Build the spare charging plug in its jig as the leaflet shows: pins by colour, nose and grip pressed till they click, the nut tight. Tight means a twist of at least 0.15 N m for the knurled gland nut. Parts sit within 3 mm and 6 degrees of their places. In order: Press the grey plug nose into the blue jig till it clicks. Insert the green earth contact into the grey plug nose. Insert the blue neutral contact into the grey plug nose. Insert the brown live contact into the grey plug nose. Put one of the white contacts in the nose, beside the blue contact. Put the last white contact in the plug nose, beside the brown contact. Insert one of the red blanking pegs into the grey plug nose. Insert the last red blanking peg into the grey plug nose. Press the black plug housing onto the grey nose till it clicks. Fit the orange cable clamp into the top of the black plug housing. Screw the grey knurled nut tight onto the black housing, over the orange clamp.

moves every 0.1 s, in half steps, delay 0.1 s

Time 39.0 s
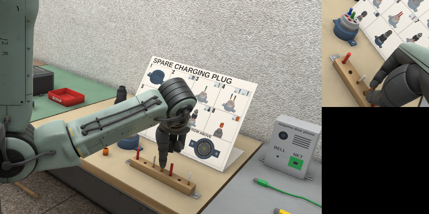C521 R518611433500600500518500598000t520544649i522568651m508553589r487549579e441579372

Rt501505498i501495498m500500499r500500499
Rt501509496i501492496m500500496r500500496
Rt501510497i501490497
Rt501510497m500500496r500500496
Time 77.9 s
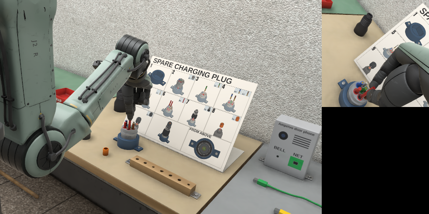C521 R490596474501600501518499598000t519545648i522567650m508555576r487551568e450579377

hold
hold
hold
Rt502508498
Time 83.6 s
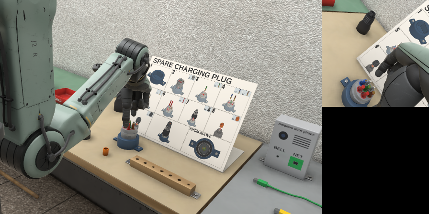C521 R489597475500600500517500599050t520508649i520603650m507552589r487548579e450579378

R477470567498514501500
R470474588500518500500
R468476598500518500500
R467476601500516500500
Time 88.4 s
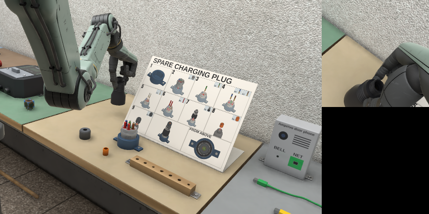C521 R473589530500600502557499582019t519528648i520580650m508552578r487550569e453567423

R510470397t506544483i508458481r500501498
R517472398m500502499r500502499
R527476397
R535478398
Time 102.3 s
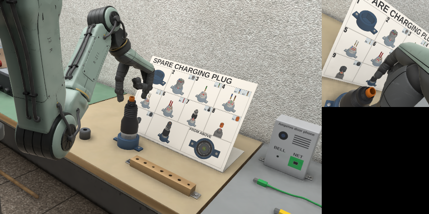C521 R490582478500600500582500558045t519511649i520598650m508552589r487549580e452578390

Rt500502500
Rt500503500
R500490500
R498470501
R480466501502494499500
R450482502503486501500
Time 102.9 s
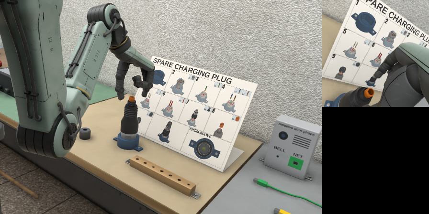C521 R489578478500600500581499558043t520513649i520598650m508553589r487549580e452577393

R428512504500480500500
R421542508498480501500
R426564508499480503500
R434576510501480502500
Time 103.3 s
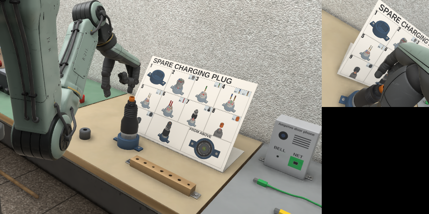C521 R474583479500600500572500569043t520514649i520598650m508553589r487549580e449578385

R436578509501482502500
R430576508501482502500
R432572507501482502500
R443568506501484502500
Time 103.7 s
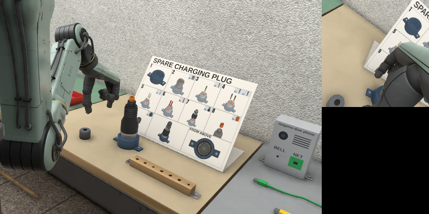C521 R459600481500600500562500579043t520514649i520598650m508553589r487549580e449579376

R462558505501488502500
R481548503
R494532501
hold
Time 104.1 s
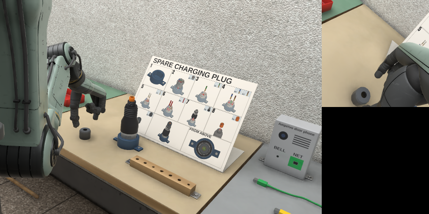C521 R452612482500600500556500583043t520514649i520598650m508553589r487549580e449579372

hold
hold
R500514500t500504500i500497500
R500528500502500499500t500505500i500495500
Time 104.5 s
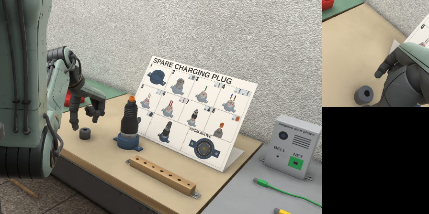C521 R452613482500600500556500583043t520514649i520598650m508553589r487549580e449579372

R500532500t500505500
R500528500t500504500i500495500
R500522500t500504500i500495500
R500516500t500504500i500495500
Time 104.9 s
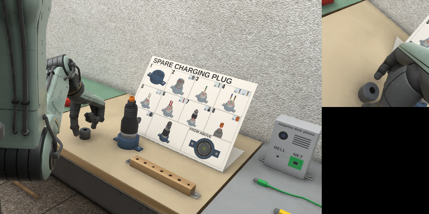C521 R452619482500600501556499583034t520519649i520593650m508553589r487549580e449579370

R502508499t500504500i500495500
Rt500504500i500495500
R500500500t500504500i500495500
Rt500504500i500495500
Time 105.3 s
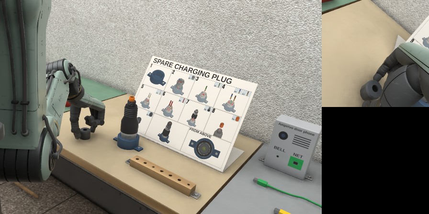C521 R452621482500600501556499583026t519524649i520586650m508553589r487549580e449579370

Rt500504500i500495500
Rt500504500i500495500
Rt500504500i501495500
Rt500501500i500498500
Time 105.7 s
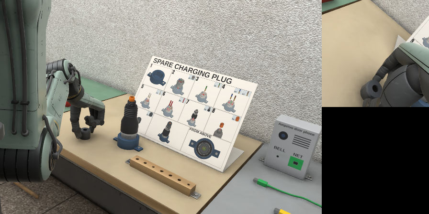C521 R452621482500600501556499583020t520528649i520582650m508553589r487549580e449579370

Rt500504499i500495499m500500499r500500499
Rt501509498i501491498m500500496r500500497
Rt501513497i502487496r500500496
Ri502488497m500500496
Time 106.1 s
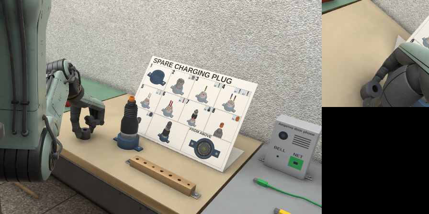C521 R452621482500600501556499583018t520529648i520580650m508553587r487549578e449579370

R500498500t501513498i502487497m500500496r500500497
R500482500m500500496r500500497
R503462501t501513497m500500496r500500497
R512442501m500500496r500500497
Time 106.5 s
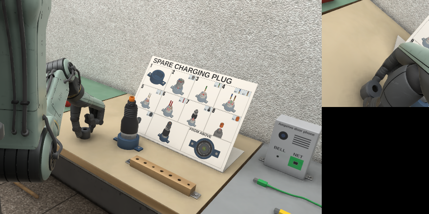C521 R452618482500600501556499583018t520529649i521580650m508553582r487549574e449579370

R524428499m500500496r500501497
R537422498
R547422497498502501500m500501497r500501497
R553420494498504501500
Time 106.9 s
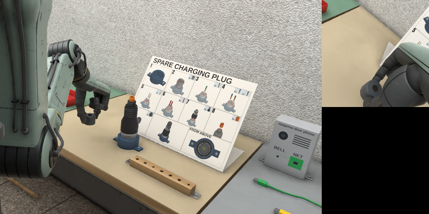C521 R458602482500600501556499583018t520529648i521580650m508553578r487550571e449579375

R555420493497506499500
R555420493499508498500r500502498
R556422491499508498500
R562428490497506499500
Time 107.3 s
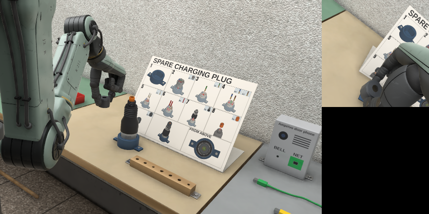C521 R470585480500600501560499580018t520529648i521580650m508554576r487551568e450578385

R567436491
R570454492499494498500
R565478492500490500500
R547502495500492500500
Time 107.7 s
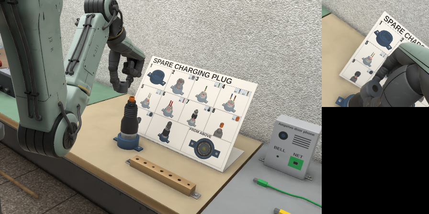C521 R485573478500600500559500581018t520529648i521580650m508554576r487552567e455577393

R524516499
R507514501
R500506500499500498500
hold
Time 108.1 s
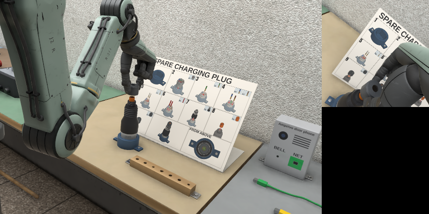C521 R490575477500600500557500582018t520529648i521580650m508554576r487552567e455577392

hold
R502502499
R502508499
R500510500
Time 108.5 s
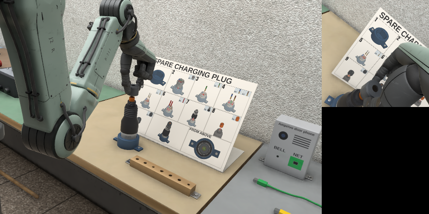C521 R490575477500600500557500583018t520529648i521580650m508554576r487552567e455577391

R500510500
R500510500
R500510500
R499510498
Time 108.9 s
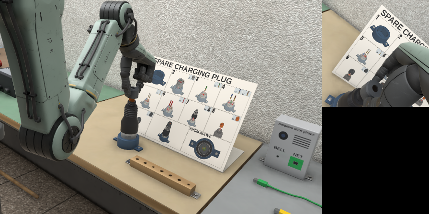C521 R490578477500600500557500582018t520529648i521580650m508554576r487552567e454578390

R499510498
R500510500
R501510502
R500510500
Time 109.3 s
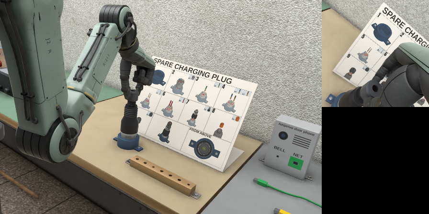C521 R490580477500600500557500582018t520529648i521580650m508554576r487552567e453578388

R500510500
R500510500
R500510500
R500506500
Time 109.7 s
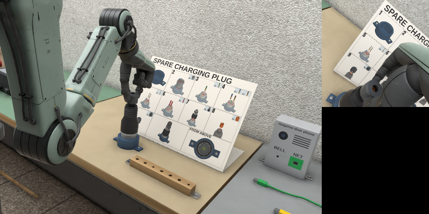C521 R490582477500600500557500583018t520529648i521580650m508554576r487552567e453578386

R501504497
hold
hold
Rt500505499i500495499m500500501r500500501
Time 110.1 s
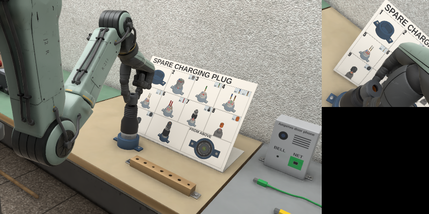C521 R490583477500600500556500583018t520529648i521580650m508554576r487552567e453578386

Rt500498500i500502500m500500502r500499502
Rt500495500i501505500m500500503r500499503
Rt495497500i506503500m500500503r500499503
R500500500t487500500i513499500m500500503
Rt481507500i518493500m500500503r500500502
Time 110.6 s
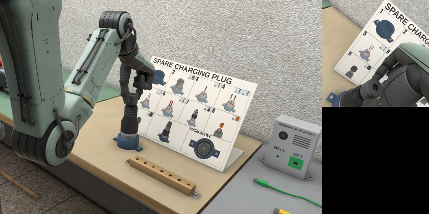C521 R490583477500600500557500582023t515526648i527584650m508554580r487551571e453578386

Rt481510500i516490500r500500502
Rt490510500i508491500m500500502
Rt499509500i500492499
Rt506509500i496492499r500500501
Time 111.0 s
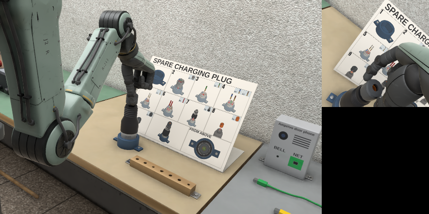C521 R490583477500600500557500582008t498537649i542574650m508554582r487551573e453578386

Rt507506500i495493499m500500501
Rt506503500i495494499
Rt507502500i494496498r500500501
Rt508501500i493497498m500500501
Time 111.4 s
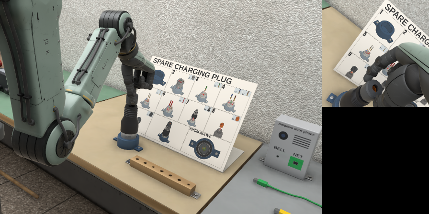C521 R490583477500600500557500582007t502538649i539574651m508554583r487551573e453578386

Rt510500499i492497498
Rt512501499i491497498
Rt512501499i490496498
Rt512503499i490495498
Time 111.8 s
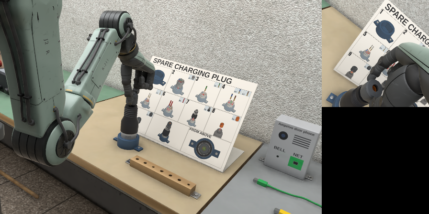C521 R490583477500600500557500582016t511532649i529579651m508554584r487551574e453578386

Rt510505498i492494498
Rt506500500i495500500
Rt504498500i498502500
Rt502496500i500504500
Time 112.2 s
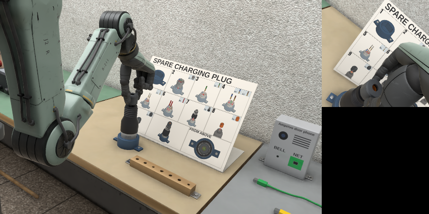C521 R490583477500600500557500582020t519528649i521582651m508554584r487551574e453578386

Rt498497499i502503499
Rt490499500i509500500
Rt482505500i516495500
Rt481509500i519490500
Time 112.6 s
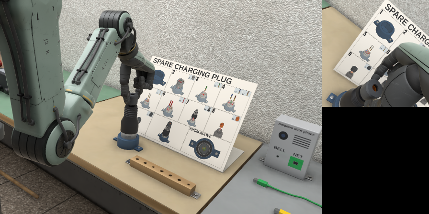C521 R490583477500600500557500582023t510527649i530583651m508554584r487551574e453578386

Rt487511500i512490500
Rt496510500i503491499
Rt504509500i497492499
Rt507508499i495492498
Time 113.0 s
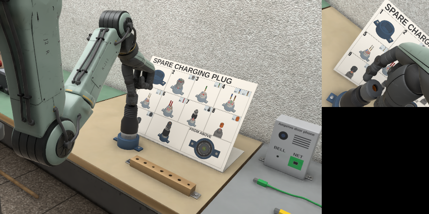C521 R490583477500600500557500582006t499538649i541573650m508554584r487551574e453578386

Rt506504500i495494499
Rt506502500i494495499
Rt508501500i494496498
Rt510500500i492497498
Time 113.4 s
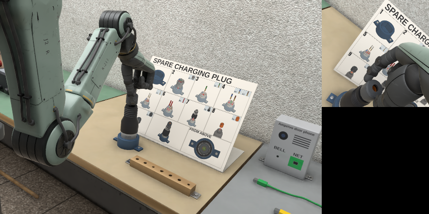C521 R490583477500600500557500583008t502537648i538575651m508554584r487551574e453578386

Rt512500499i491497498
Rt513501499i490497498
Rt512503499i490496498
Rt511504499i491495498
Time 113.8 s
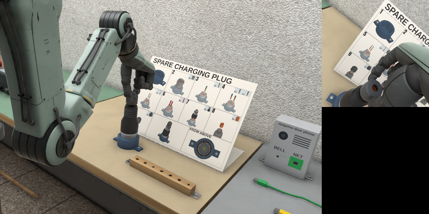C521 R490583477500600500557500582017t513531649i527580651m508554584r487551574e453578386

Rt509505499
Rt504499500i496500500
Rt502496500i499503500
Rt500496500i501504500
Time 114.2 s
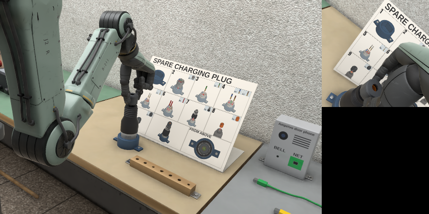C521 R490583477500600500557500582021t519528649i520582651m508554584r487551574e453578386

R500500500t494498499i507502499
Rt485502500i514497500
Rt480508500i518492500
Rt483510500i515490500
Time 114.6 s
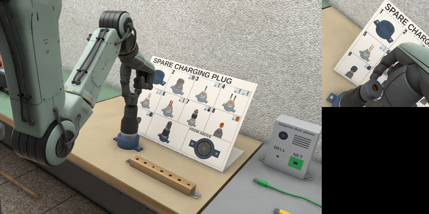C521 R490583477500600500557500582018t502530649i537579650m508554584r487551574e453578386

Rt493510499i507491499
Rt501509499i499492499
Rt506508500i495492499
Rt507505500
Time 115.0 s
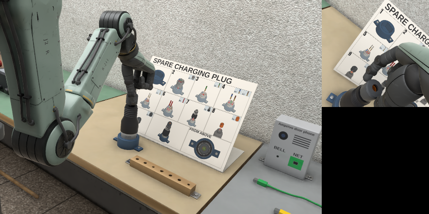C521 R490583477500600500557500582005t500539648i541573650m508554584r487551574e453578386

Rt506503500i495495499
Rt507502500i494496498
Rt509501500i493497498
Rt511500500i492497498
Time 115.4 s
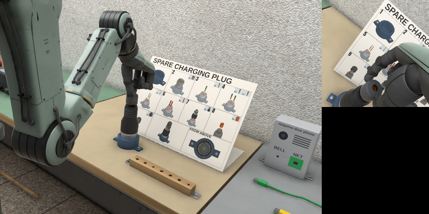C521 R490583477500600500557500582009t503536648i537576651m508554584r487551574e453578386

Rt512500499i490497498
Rt513502499i490496498
Rt512503499i491495498
Rt510505499i493494499
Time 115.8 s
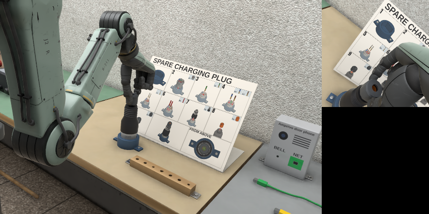C521 R490583477500600500557500582018t515530649i525580650m508554584r487551574e453578386

Rt505499500i495500500
Rt503497500i498502500
Rt501496499i499503499
Rt497497499i504502499
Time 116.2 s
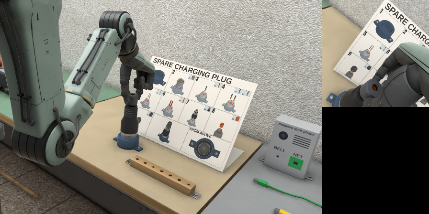C521 R490583477500600500557500582022t520527649i521583650m508554584r487551574e453578386

Rt488500500i511499500
Rt482506500i518494500
Rt482510500i518491500
Rt489511500i510491500
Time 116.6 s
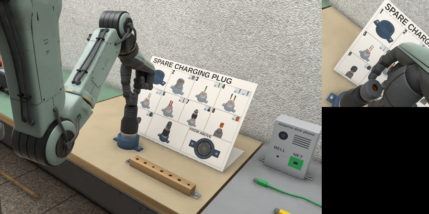C521 R490583477500600500557500582017t502530648i538579650m508554584r487551574e453578386

Rt498509500i502492500
Rt504509500i496492499
Rt506507500i495492499
Rt506504500i495494499
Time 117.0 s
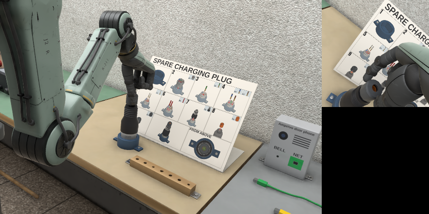C521 R490583477500600500557500582005t500539649i541573651m508554584r487551574e453578386

Rt507502500i495495498
Rt508501500i493497498
Rt510500500i492498498
Rt512500499i490498498
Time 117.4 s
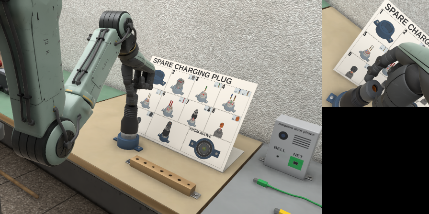C521 R490583477500600500557500582010t504535649i536576651m508554584r487551574e453578386

Rt513501499i490497498
Rt512503499i490495498
Rt511504499i492494499
Rt509506499
